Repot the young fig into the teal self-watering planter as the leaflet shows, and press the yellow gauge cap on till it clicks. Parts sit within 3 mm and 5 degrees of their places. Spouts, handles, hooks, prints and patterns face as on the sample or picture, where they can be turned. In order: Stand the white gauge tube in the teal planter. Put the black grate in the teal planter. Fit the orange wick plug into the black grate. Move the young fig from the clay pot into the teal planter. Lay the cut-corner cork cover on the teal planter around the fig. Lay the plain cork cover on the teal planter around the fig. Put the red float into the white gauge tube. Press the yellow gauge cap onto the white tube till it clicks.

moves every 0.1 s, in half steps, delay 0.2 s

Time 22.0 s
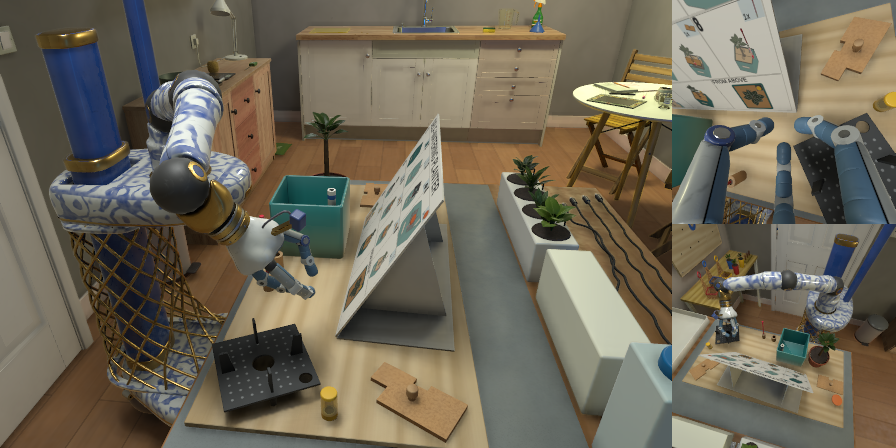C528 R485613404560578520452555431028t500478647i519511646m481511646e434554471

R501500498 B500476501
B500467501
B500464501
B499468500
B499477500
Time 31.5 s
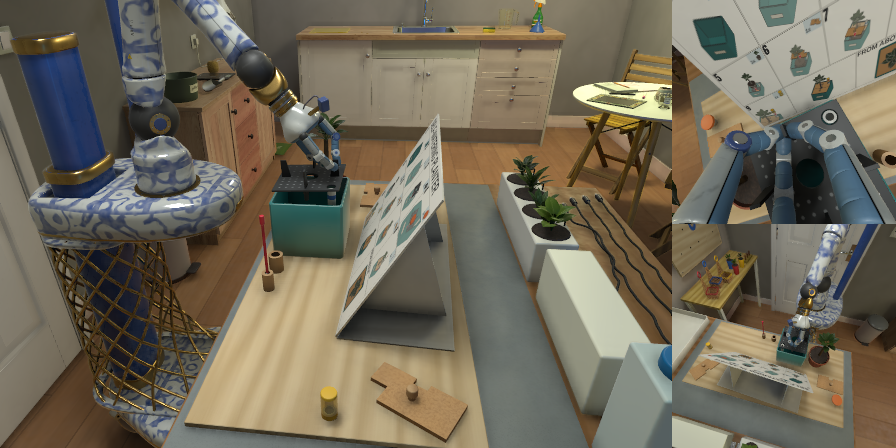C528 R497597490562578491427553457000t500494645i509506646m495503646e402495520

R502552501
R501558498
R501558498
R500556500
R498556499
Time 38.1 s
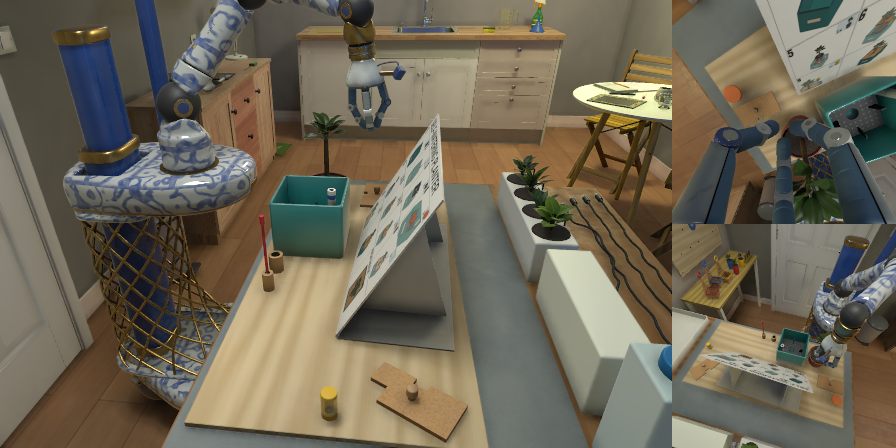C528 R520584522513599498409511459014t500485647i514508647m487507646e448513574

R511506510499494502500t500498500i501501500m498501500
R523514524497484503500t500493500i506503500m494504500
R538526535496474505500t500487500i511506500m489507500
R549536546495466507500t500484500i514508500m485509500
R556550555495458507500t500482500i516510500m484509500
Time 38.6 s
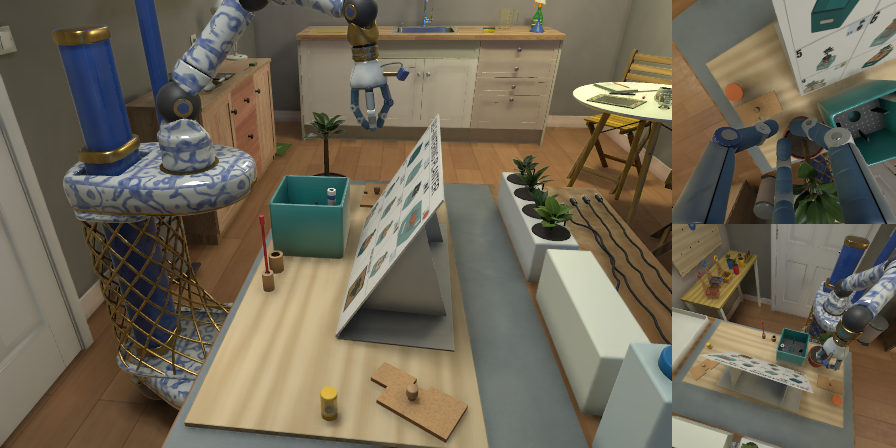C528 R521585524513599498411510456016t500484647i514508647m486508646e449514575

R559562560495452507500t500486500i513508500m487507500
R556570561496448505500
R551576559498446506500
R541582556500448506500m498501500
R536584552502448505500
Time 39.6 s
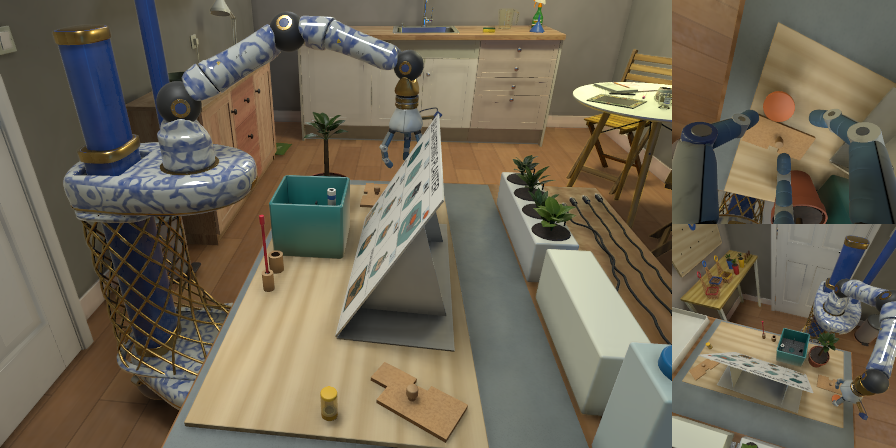C528 R546621553500600499478499403065t500459647i535520647m465520647e470540577

hold
hold
hold
hold
R502512501
R502524501502500501500
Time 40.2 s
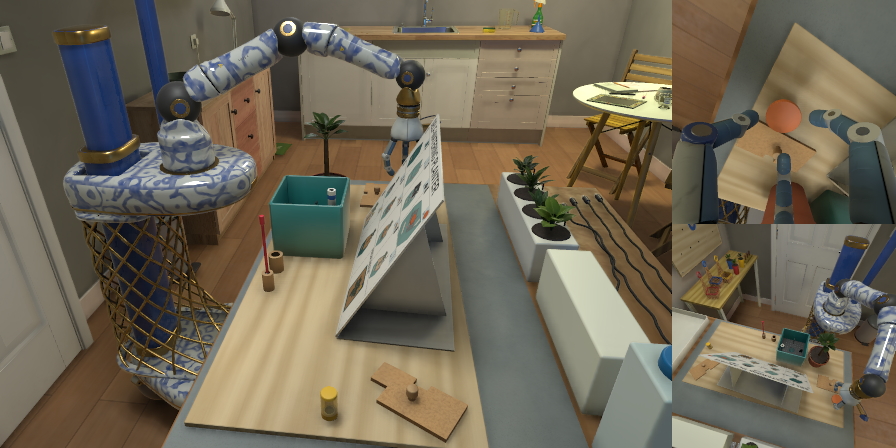C528 R547626554500600500487500401065t500459647i535520647m465520647e471542576

R502530501e507518505
R500530500
R499526502
R500522500
R500514500
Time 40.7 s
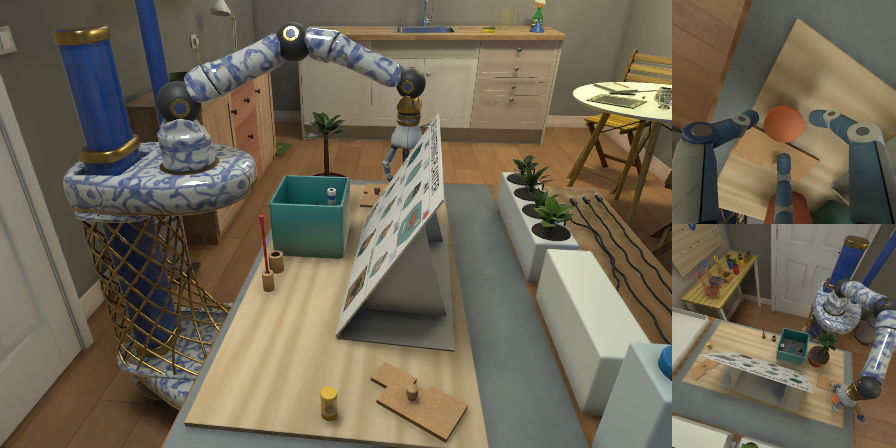C528 R547632554499600500487500401065t500459647i535520647m465520647e473545577

hold
hold
Rt500503500i497498500m502499500
Rt500505500i496497500m504498500
Rt500505500i495497500
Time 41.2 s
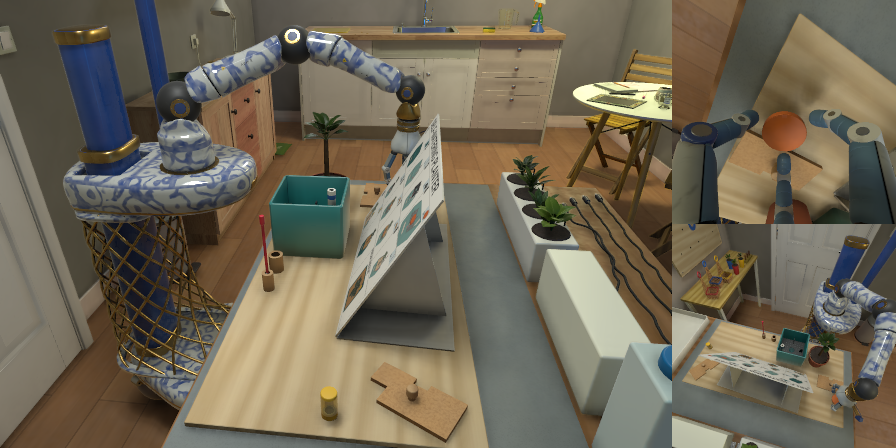C528 R547635554500600500486500401065t500459647i535520647m465520647e473547577

Rt500505500i495497500m504498500
Rt500505500i495497500m504498500
Rt500505500i495497500m504498500
Rt500505500i495497500m504498500
Rt500501500i499500500m504497500
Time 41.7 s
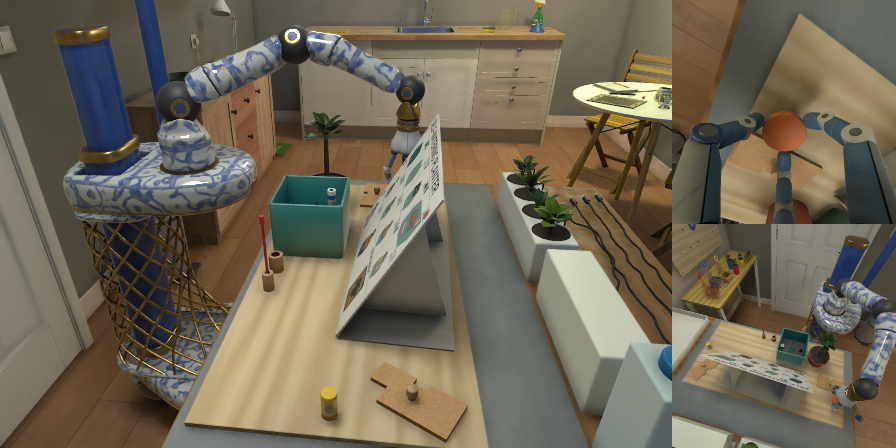C528 R547635554500600500486500401051t500467647i528516647m470517647e473547577

Rt500503499i496498499m504498499
Rt500507497i491495496m508495497
Rt500510497i487493495m511494496
hold
Ri489493496m511494496
hold
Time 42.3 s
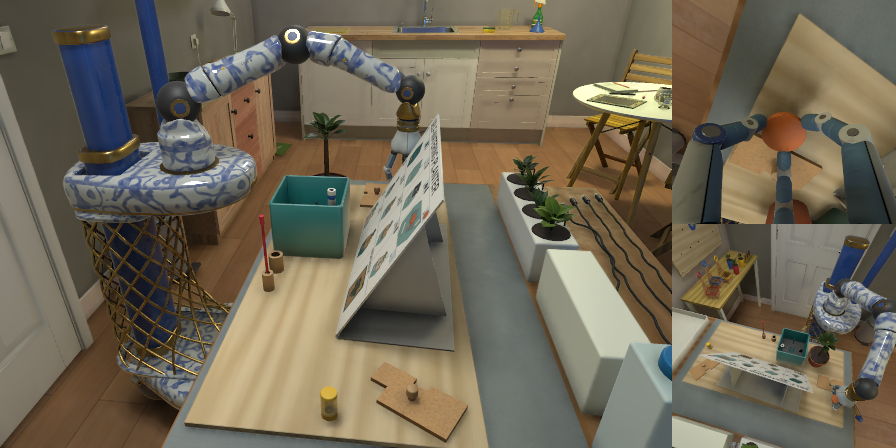C528 R547635554500600500486500401046t500470646i526515646m472516647e473547577

hold
R500480500500498500500
R499456497500496500500
R493436485501488498500
R486424469501480498500
R477414447499474497500
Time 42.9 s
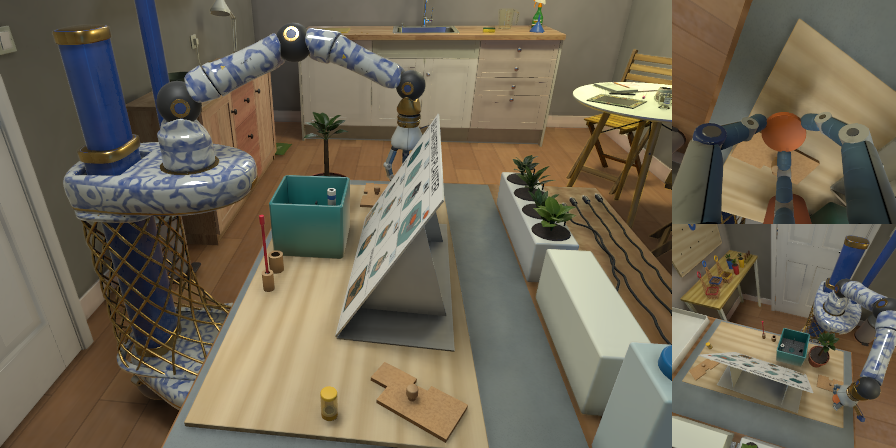C528 R547630554500600500488500401046t500469647i527515646m472516646e472544577

R471410428499472497500
R467412417501470498500
R462420411500470500500
R457426408500468500500
R452434404500466500500e474464456
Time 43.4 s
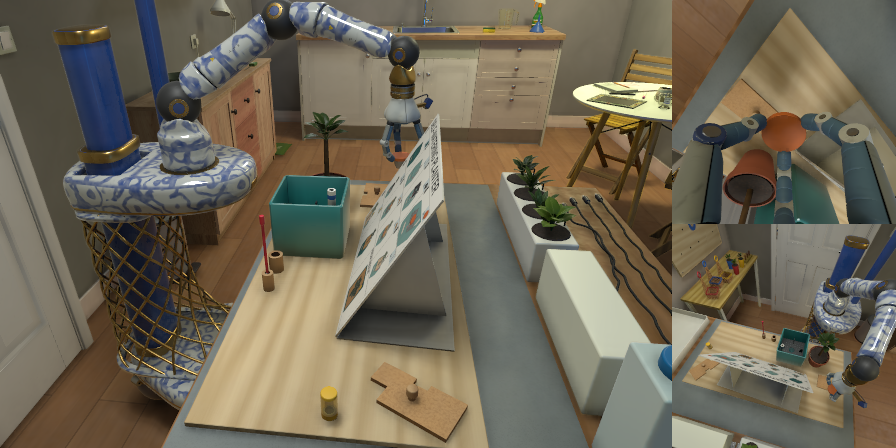C528 R540607538503600501512501401046t500469647i527515646m472516646e465529569

R449444402501466498500e474468456
R442452404501464498500e470470453
R433464405500460500500
R428478412500458500500
R420496423500456500500
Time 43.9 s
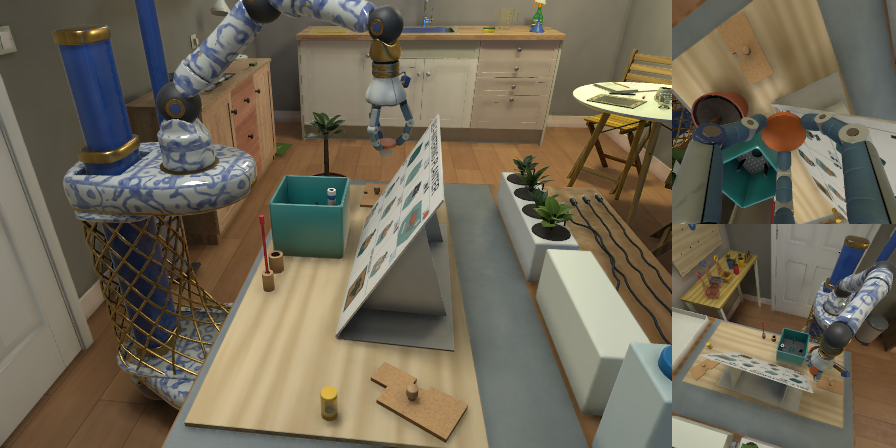C528 R526590512504600503543501410046t500469647i527515646m472516646e457518556

R411512435498454499500
R404528450497454501500
R401540463497454503500i488495496m510493496
R410546479495460502500
R424544491495466502500
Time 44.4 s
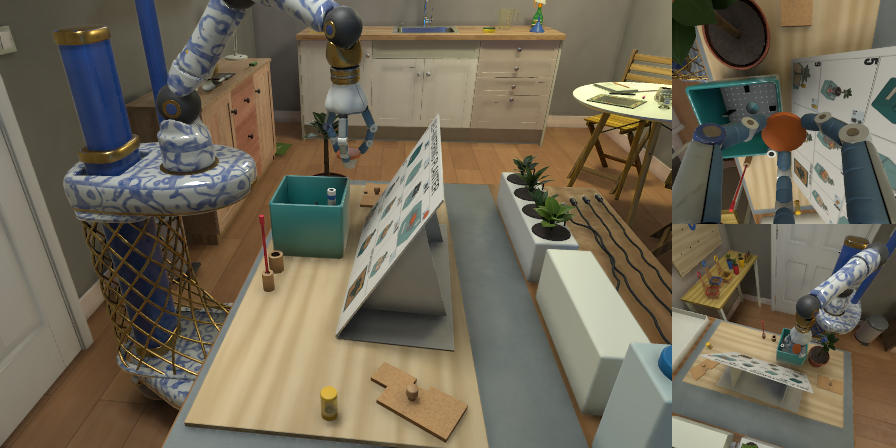C528 R506590494504600504574500432046t500469647i527515646m472516646e445510547

R449536500494474504500
R471526502496482505500
R489514502499490504500
Ri490493496m511494496
hold
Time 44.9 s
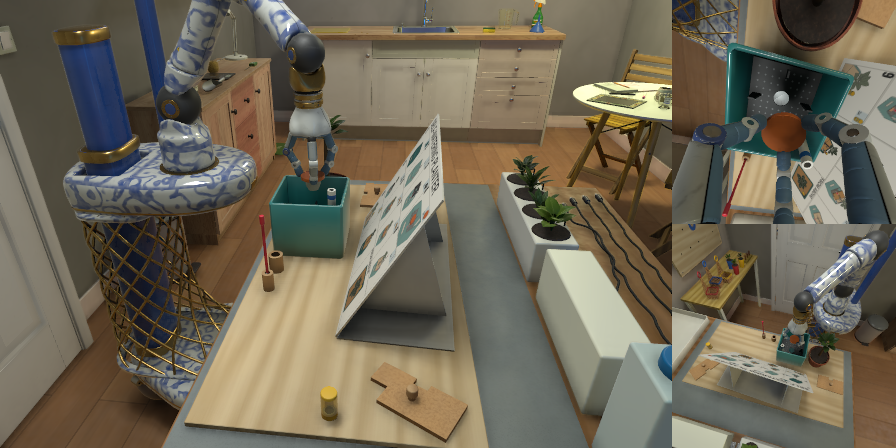C528 R485602491500600501592500461046t500469647i526516646m472516646e437505546

hold
R499512502
R497528503
R497542501
R500550500
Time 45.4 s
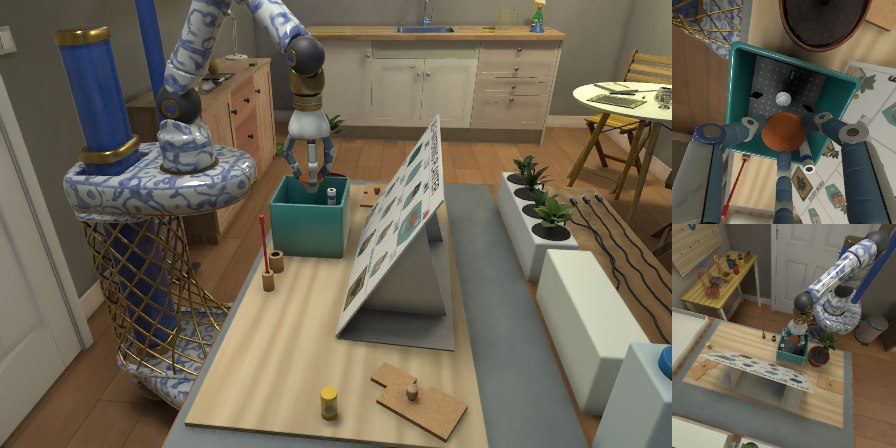C528 R485603491500600501592501462046t500469647i526515646m472516646e437505546

R502556501
R500558500e529518496
R500554500
R500548500
R500536500
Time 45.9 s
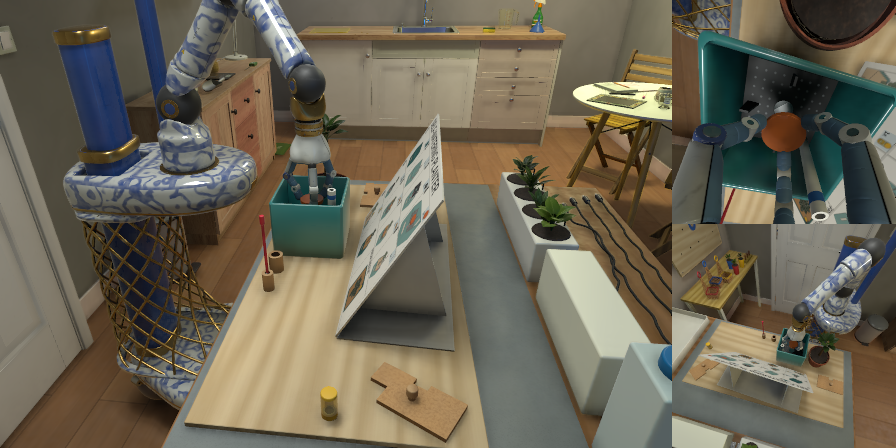C528 R484617491499600501592501462046t500469647i526515646m472516646e444509544

R500528500
R499524502
R498524499
R500524500
R500522500
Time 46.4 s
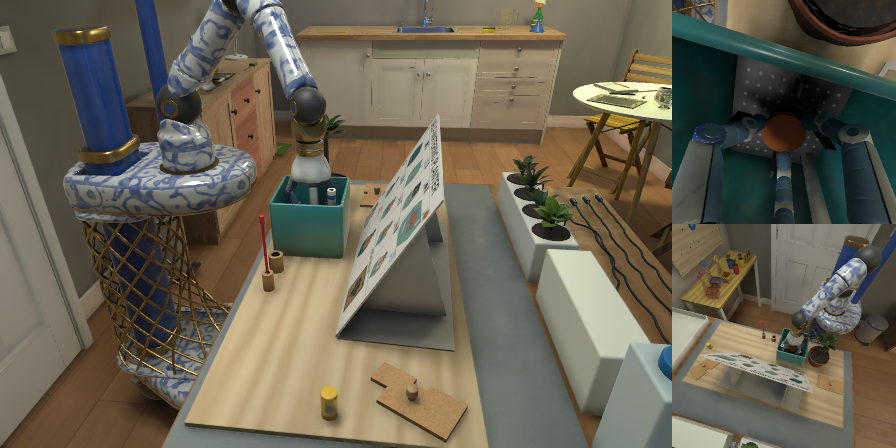C528 R485628491499600501592501462046t500469647i526515646m472516646e449513542

R500512500499500497500
hold
hold
R500500500
Rt500507498i492495498m508496498
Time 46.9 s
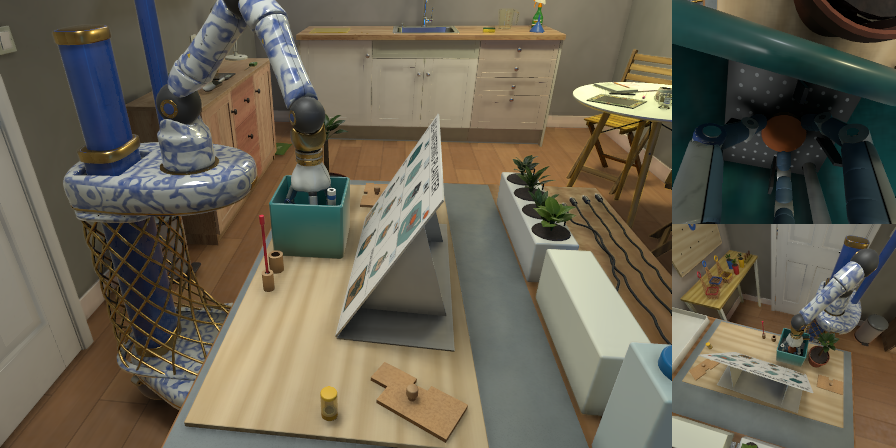C528 R484632491500600500592500462046t500469647i526515646m472516646e450515541

Rt500502499i497498499m503499499
Rt500499500i501500500m499500500
Ri501501500m499500500
Rt500498500i501501500m498501500
Rt500498500i502501500m498501500
Rt500496500i503502500m497502500
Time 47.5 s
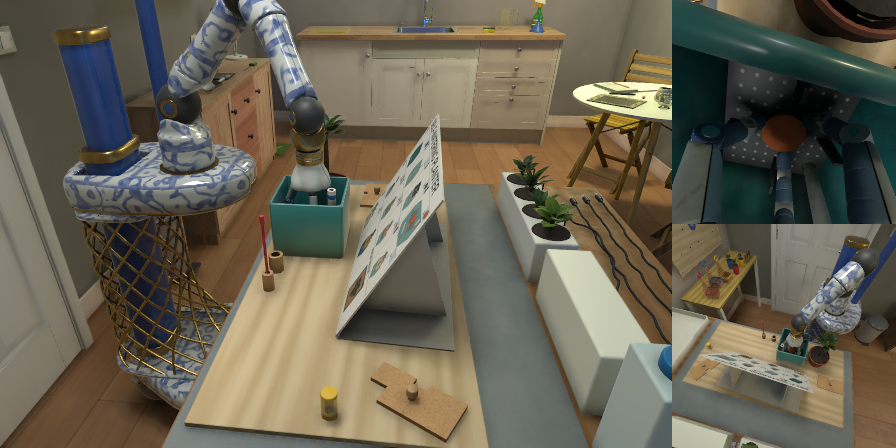C528 R484632491501600500592500462049t500468647i528516647m471517646e450515541

Rm498501500
Rm499500500
Ri501501500
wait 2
R500482500
R500462500
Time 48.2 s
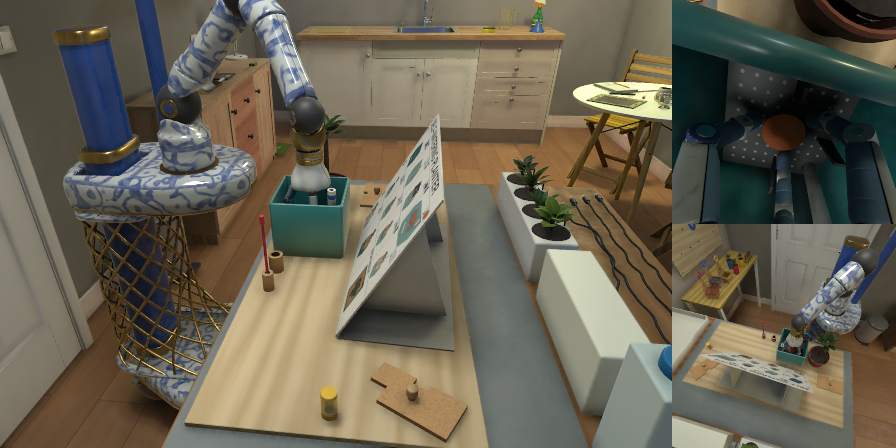C528 R484632491501600500592500462057t500464647i531518647m468518646e450515541

R500446500
R500440500t500503500i497498500m502499500
R503436499501500503500t500509500i492495500m507496500
R504434500501502503500t500506500i496497500m505498500
R513432499502506505500t500504499i494497498m506497499
